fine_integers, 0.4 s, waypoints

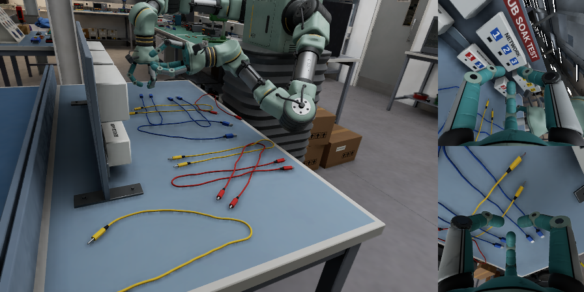R 557 -25 85, -1 0 -100, 24 -97 0, 26, tips 0 -21 133, 18 10 133, -18 11 133. L 571 178 217, 99 -13 -11, 11 -1 99, 25, tips 0 21 146, 18 -10 146, -18 -10 146. Base. Camera 766 1017 384, -41 -79 -46, -90 42 8
55724,-2502,8541,31175,3818,-113,2583,0,-2112,13269,1761,1031,13251,-1844,1050,13283,57079,17785,21718,13510,11840,10596,2516,0,2077,14645,1783,-1016,14628,-1777,-1011,14623,0,0,0

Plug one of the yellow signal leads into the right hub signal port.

60811,-1474,582,31181,3637,46,2499,0,-2105,13269,1781,1051,13266,-1837,1039,13290,57071,17834,21675,13522,11832,10603,2549,0,2078,14643,1810,-1030,14639,-1806,-1025,14635,3,6,-4
